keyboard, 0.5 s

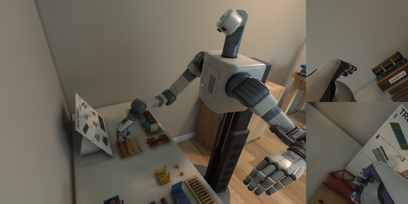R -166 690 729, 0 100 0, -91 0 -42, 1, tips 15 38 124, 21 54 124, 4 54 123, -10 40 66, -22 39 59. L 313 450 290, -52 82 -24, 74 58 34, 96, tips 15 12 123, 21 -106 124, 4 -106 125, -13 -107 122, -28 -104 102. Base. Camera 778, 0 51 86, 100 -1 0

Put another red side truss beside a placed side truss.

R> d12 r41 w19 x1
